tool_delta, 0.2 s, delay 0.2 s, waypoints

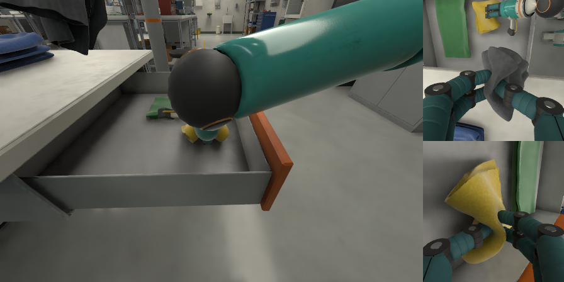R -11 212 321, -2 65 76, -4 -76 65, 4, tips 0 -9 142, 12 12 145, -12 12 146. L -141 -157 244, 1 98 17, -1 17 -98, 0, tips 0 8 142, 12 -10 145, -12 -10 145. Base. Head 0 40. Camera 918, 0 64 77, 100 0 0

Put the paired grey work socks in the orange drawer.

R501483502504499501496t500524486i500479490m500479490 L500500501499500499499t500478486i500520490m500519490 B500500500
